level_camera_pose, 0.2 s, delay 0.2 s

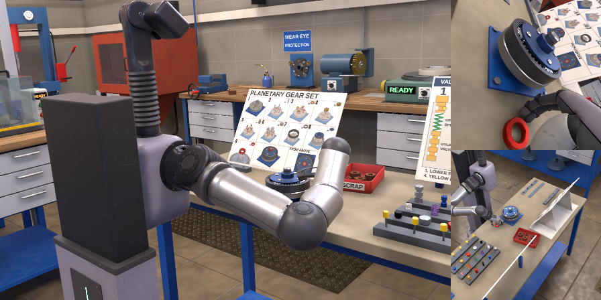R 226 455 1122, 0 100 0, -5 0 100, 49, tips 12 9 105, 20 70 105, 6 70 105, -8 33 55. Base. Camera 1268, -2 24 97, 100 6 0
R557614531500600500495500600049t500500500i500500500m500500500r500500500 B500500500

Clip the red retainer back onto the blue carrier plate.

R557614530500600500495500600037t500505500i500494500m500495500r500500499
